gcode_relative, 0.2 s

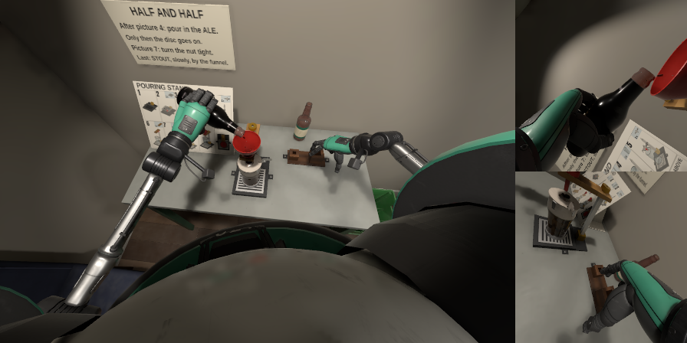R 351 -348 153, -1 1 -100, 87 50 -1, 96, tips 15 -11 123, 23 102 125, 7 104 125, -10 41 66, -22 39 59. L 504 29 338, 84 -25 -47, -26 58 -77, 48, tips 17 -16 124, 21 -79 126, 4 -80 125, -13 -81 121, -27 -89 109. Base. Head -14 60. Camera 68 -16 704, 47 -12 -87, -24 -97 0

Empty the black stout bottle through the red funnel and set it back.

T2 G91 G1 X-0.3 Y-0.4 Z2.6 A0.9 B-1.2 C0.0 S33.4
